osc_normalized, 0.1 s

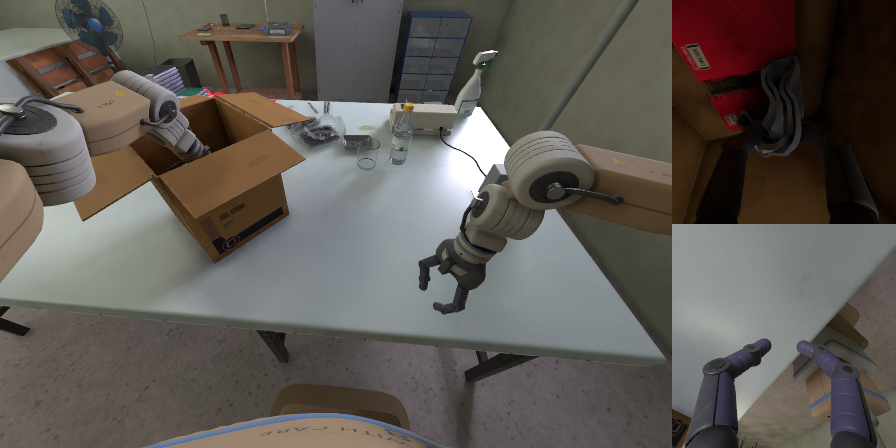R 347 -171 829, -8 16 -98, -88 -47 0, 29, tips 0 -23 146, 0 23 146. L 635 384 857, 38 -4 -92, 64 73 23, 5, tips 0 11 147, 0 -11 147. Head 5 48. Camera 107 8 1302, 66 6 -75, 9 -100 0

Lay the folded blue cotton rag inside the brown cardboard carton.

[0.000, 0.000, 0.000, 0.000, 0.000, 0.000, 0.54, 0.000, 0.000, 0.000, 0.000, 0.000, 0.000, -0.033, -0.042, -0.024, -0.021, 0.016, 0.012, 1.00, 0.000, 0.000, 0.000, 0.000, 0.000, 0.000, 0.000, 0.000]
